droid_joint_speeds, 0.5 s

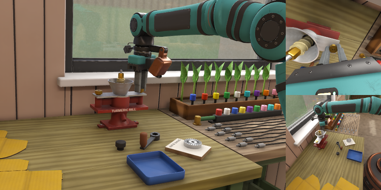R joints -12 22 74 0 84 156, 864 170 134, 0 0 -100, 59 -81 0, 24. Camera -184 552 372, 91 -34 -23, -34 -94 7

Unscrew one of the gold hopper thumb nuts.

[0.00, 0.00, 0.00, 0.00, 0.00, -2.09, 1.00]
